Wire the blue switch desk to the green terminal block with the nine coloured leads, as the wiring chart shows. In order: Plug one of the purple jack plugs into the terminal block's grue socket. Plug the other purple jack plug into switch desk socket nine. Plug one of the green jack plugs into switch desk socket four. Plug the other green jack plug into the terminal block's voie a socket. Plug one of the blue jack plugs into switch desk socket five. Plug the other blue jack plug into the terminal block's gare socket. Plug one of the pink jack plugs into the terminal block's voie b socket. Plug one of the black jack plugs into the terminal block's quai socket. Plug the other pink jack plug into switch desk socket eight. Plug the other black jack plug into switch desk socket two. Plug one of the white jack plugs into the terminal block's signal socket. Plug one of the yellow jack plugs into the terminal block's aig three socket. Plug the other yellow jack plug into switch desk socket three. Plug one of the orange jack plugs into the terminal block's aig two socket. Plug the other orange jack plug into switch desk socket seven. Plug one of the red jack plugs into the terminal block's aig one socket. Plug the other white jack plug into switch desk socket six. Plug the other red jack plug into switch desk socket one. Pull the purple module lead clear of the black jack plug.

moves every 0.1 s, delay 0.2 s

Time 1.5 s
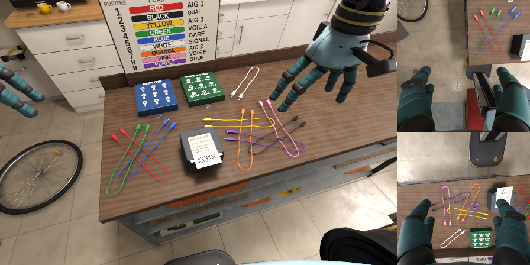C551 R557559324500600500402500479111t519434631i519566631m481566631r481434631e610509268 L415547302500600500598500522112t519566631i519434631m481434631r481566631e381521240 E488552

hold
L500500499
hold
L500499498
hold
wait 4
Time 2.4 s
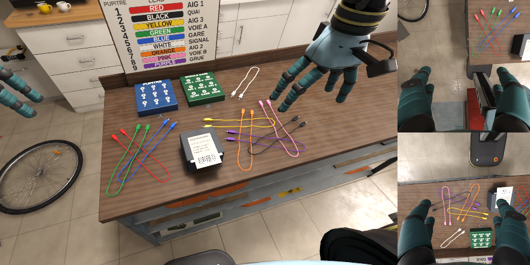C551 R557559324500600500402500479111t519434631i519566631m481566631r481434631e609509268 L415547302500600499598500522112t519566631i519434631m481434631r481566631e381521240 E488552

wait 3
R500500499 L500500499
R500505499e499505501 L500505499e500505501
R500512499e499513501 L500512499e500513501
R500518499e499519500 L500518499e500519501
R500518499e499518500 L500518499e500519501
Re500512500
hold
R501501498
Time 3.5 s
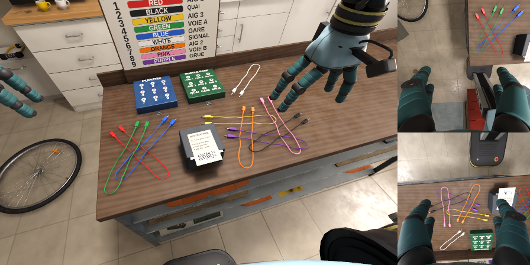C551 R557559324500600500402500479111t519434631i519566631m481566631r481434631e609509268 L415547302500600499598500522112t519566631i519434631m481434631r481566631e381521240 E488552

hold
hold
R500500499
hold
hold
R503499500500500501500
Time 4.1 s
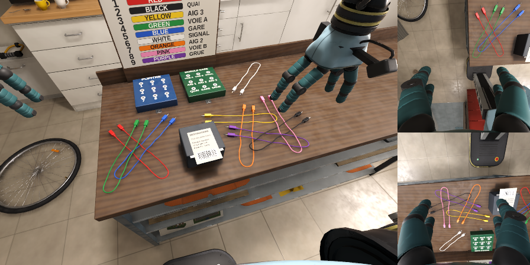C551 R557559324500600500402500479111t519434631i519566631m481566631r481434631e610509268 L415547302500600499598500522112t519566631i519434631m481434631r481566631e381521240 E488552

R509499501501501502500e505505495
R517500503502501504500e510510491
R524501504502501506500e514515488
R530503504502500508500e518522486
R533507505502499509500e520529486
R532513505502497511500e520536488
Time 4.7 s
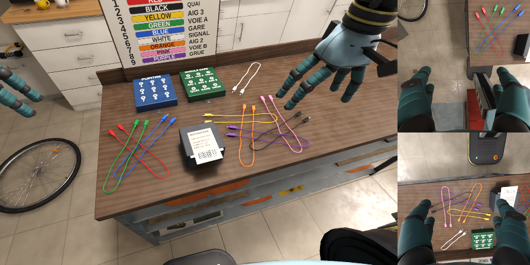C551 R561559325497600501402497479111t519434631i519566631m481566631r481434631e613512266 L415547302500600499598500522112t519566631i519434631m481434631r481566631e381521240 E488552

R527519506502494512500e519543493
R519525507502489513500e517548498 L500500499
R508530509502485513500e512550508
R494533511503480512500e507551518
R480533513503475510500e501549529
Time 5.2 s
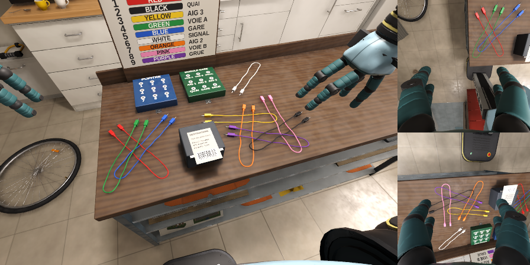C551 R573565328478597503406480473111t519434631i519566631m481566631r481434631e621528261 L415547302500600499598500522112t519566631i519434631m481434631r481566631e380521240 E488552

R467530515504470507500e493545539
R457526516505466503500e486535545 Le501498500
R451521516507465500500e481524549
R449514514508463496500e476510550
R451509513509463492500e473498548 Le501498500
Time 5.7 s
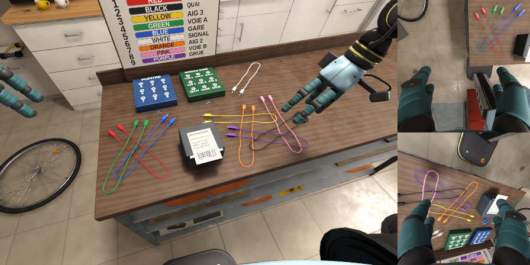C551 R565579334464593496426469441111t519434631i519566631m481566631r481434631e621548272 L415547302500600500598500522112t519566631i519434631m481434631r481566631e380521240 E488552

R457504511510466489500e472488543 Le501499501
R465500510510469487500e472482537 L500500498e501501502
R473497509510473486500e474478530 Le500502502
R481495509509477486500e477477524
R487495508508482487500e480477518
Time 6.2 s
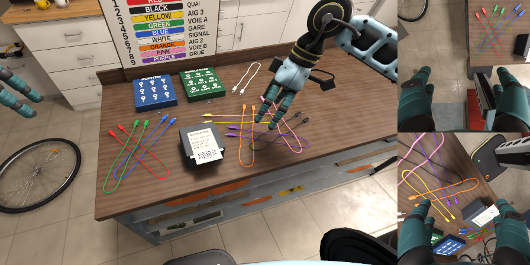C551 R546583340478597491463484408111t519434631i519566631m481566631r481434631e610548291 L415547302500600499598500522112t519566631i519434631m481434631r481566631e381520240 E488552

R492495507507486489500e484481513
R496496505505491491500e489486508
R498496502503495495500e493492505
Re497496502
R500499499
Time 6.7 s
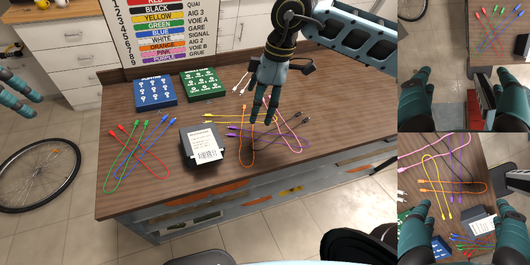C551 R541581344498600499487498401111t519434631i519566631m481566631r481434631e603539299 L415547302500600500598500522112t519566631i519434631m481434631r481566631e381521240 E488552

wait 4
R500499498
hold
hold
hold
R499508500t500511500i500490500m500490500r500510500
R498518501t500512500i500488500m500488500r500512500
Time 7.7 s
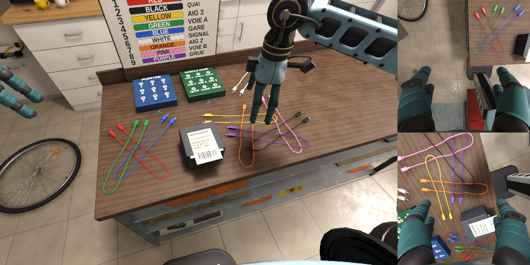C551 R541581344500600500489500401111t519434631i519566631m481566631r481434631e602538299 L415547302500600499598500522112t519566631i519434631m481434631r481566631e381521240 E488552

R497527502t500511500i500489500m500489500r500511500
R496531503t500511499i500490499m500490499r500510499
R495533503t500511500i500489500m500489500r500511500
R495534503t500511500i500489500m500489500r500511500
R495534503501499500500t500512500i500488500m500488500r500512500
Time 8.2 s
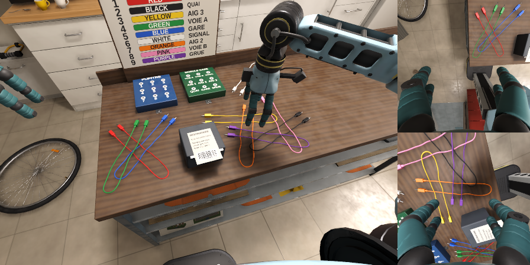C551 R540590345500600500489500401083t519451631i519551631m481551631r481449631e601541300 L415547302500600500598500522112t519566631i519434631m481434631r481566631e381521240 E488552

R495534503t500512500i500489500m500489500r500511500
R495535503t500512500i500489500m500489500r500511500
R495534502t500512500i500488500m500488500r500512500
R495530502t500512500i500488500m500488500r500512500
R496526502t500506500i500488500m500488500r500512500e495506505
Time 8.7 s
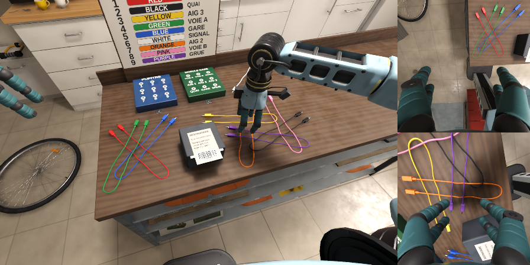C551 R537603347500600500490500401052t519468631i519536631m481536631r481464631e600545302 L415547302500600500598500522112t519566631i519434631m481434631r481566631e381521240 E488552

R498518501t500504500i500494500m500494500r500506500e497503503
Rt500501500
R500503499t500506499i500494498m500494498r500506498
Rt500501500i500498500m500498500r500502500
R500500499i500498500m500498500r500502500
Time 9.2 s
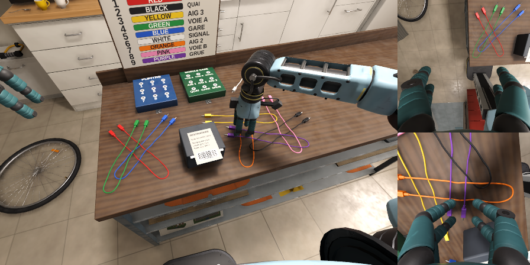C551 R536613348500600500490500400028t519479631i519523631m481523631r481477631e598548304 L415547302500600499598500522112t519566631i519434631m481434631r481566631e381521240 E488552

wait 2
R490507501500503500500
R480513502500506500500
R477518502500507500500
R480519502500506500500
R488517501
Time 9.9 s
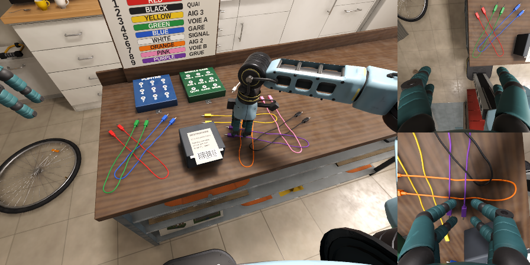C551 R533616348500600500487500401024t519480631i519520631m481520631r481480631e595549305 L415547302500600500598500522112t519566631i519434631m481434631r481566631e381521240 E488552

R495514499
R499510499
R502506499
R507502498
R513501496
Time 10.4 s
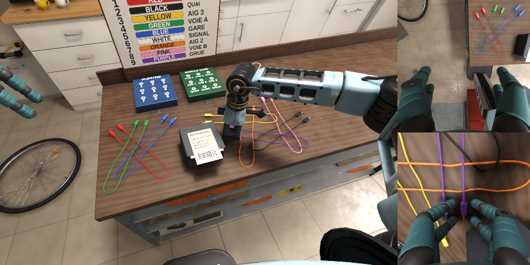C551 R528622349500600500482500402024t519480631i519520631m481520631r481480631e591552308 L415547302500600500598500522112t519566631i519434631m481434631r481566631e381521240 E488552

R518500495
R520500495
R521500496
R519500496
R509500498
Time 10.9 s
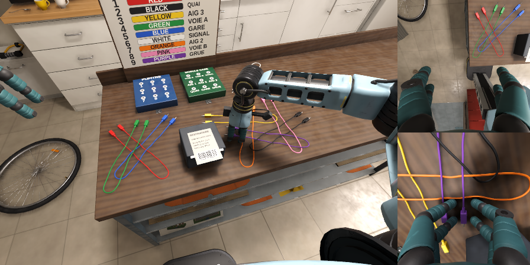C551 R533623348500600500482500402024t519480631i519520631m481520631r481480631e595552306 L415547302500600499598500522112t519566631i519434631m481434631r481566631e381521240 E488552

R499500499t500505500i500495500m500495500r500505500
R494500501
R494501500t500505500i500495500m500495500r500505500
R496501500t500505500i500495500m500495500r500505500
Rt500505500i500495500m500495500r500505500
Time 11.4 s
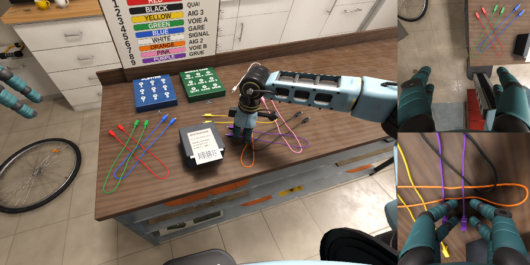C551 R536623348500600500482500402017t519483631i519517631m481517631r481483631e597552304 L415547302500600500598500522112t519566631i519434631m481434631r481566631e381521240 E488552

Rt500505500i500495500m500495500r500505500
Rt500505500i500495500m500499500r500501500
Rt500505500i500495500
Rt500505500i500495500
Rt500506500i500494500
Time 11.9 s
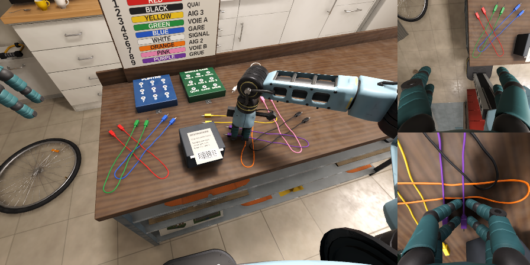C551 R535623348500600500482500402003t519491631i519510631m481513632r481487632e596552305 L415547302500600500598500522112t519566631i519434631m481434631r481566631e381521240 E488552

R500503499t500507499
Rt500507497i500491496m500492497r500507497
R500505498t500517491i500476487m500478490r500522490
Rt500525485i500465476m500466480r500534480
Rt500528482i500462472m500464476r500536476
